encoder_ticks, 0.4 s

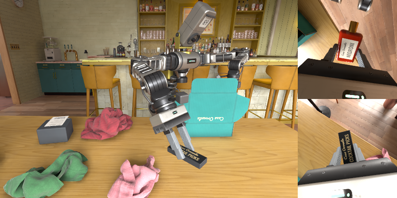R joints 86 76 -92 47 111 -56 -34, 499 -666 141, 56 -1 -83, -2 -100 0, 36. L joints 98 21 -101 107 94 -80 86, 379 29 117, 0 0 -100, -1 100 0, 58. Torso joints 328. Base. Camera 699 -1004 402, -68 68 -28, 71 71 0
3032,2910,1003,2578,3316,1407,1656,36,3159,2284,895,3262,3121,1141,3021,58,328,0,0,2048

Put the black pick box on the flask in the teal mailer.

3030,2909,1003,2577,3318,1408,1654,33,3160,2284,895,3262,3122,1140,3021,54,328,0,0,2027
